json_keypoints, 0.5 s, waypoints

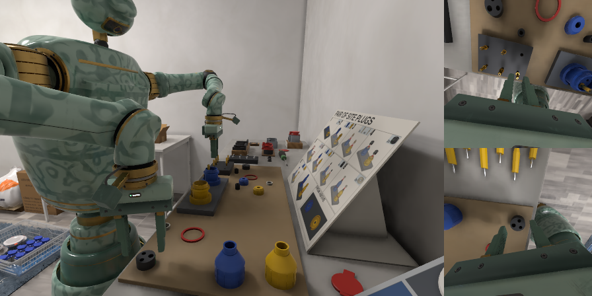R 369 -303 49, 1 0 -100, -94 -34 -1, 49. L 381 208 88, 0 0 -100, 0 -100 0, 18. Camera 572 -614 303, -19 96 -22, 98 19 -1
{"right": {"points": [367.8, -303.0, 168.8, 400.9, -291.3, 49.0, 336.3, -314.6, 48.6]}, "left": {"points": [381.4, 207.8, 207.8, 381.4, 189.2, 87.8, 381.5, 227.2, 87.9]}}

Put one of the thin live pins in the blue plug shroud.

{"right": {"points": [367.8, -303.1, 168.7, 400.9, -291.4, 48.9, 336.3, -314.6, 48.4]}, "left": {"points": [380.1, 208.8, 187.5, 380.6, 189.5, 67.6, 380.5, 227.5, 67.5]}}
